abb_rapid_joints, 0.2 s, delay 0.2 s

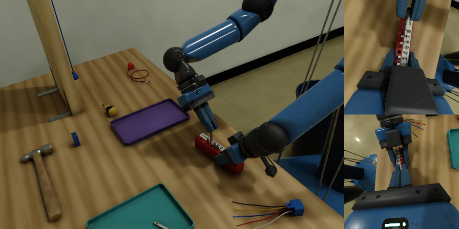R joints 3 23 58 41 -89 79, 553 -92 116, -6 65 -75, 100 9 0, 5. L joints -14 28 33 49 -57 -98, 541 -42 27, 6 -67 -74, -100 -9 0, 39. Torso joints 781. Camera 1012 477 708, -40 -70 -59, -83 55 -8
T_ROB_R: MoveAbsJ [2.6,23.4,58.4,40.6,-88.8,78.7], vmax, fine, tool0;
T_ROB_R: g_MoveTo 5.2;
T_ROB_L: MoveAbsJ [-13.7,28.0,32.6,49.3,-56.6,-98.2], vmax, fine, tool0;
T_ROB_L: g_MoveTo 39.2;
Set_torso [780.9];

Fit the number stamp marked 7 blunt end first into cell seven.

T_ROB_R: MoveAbsJ [2.6,23.5,56.9,40.5,-87.7,77.9], vmax, fine, tool0;
T_ROB_R: g_MoveTo 5.9;
T_ROB_L: MoveAbsJ [-13.8,28.1,32.5,49.3,-56.5,-98.2], vmax, fine, tool0;
T_ROB_L: g_MoveTo 28.0;
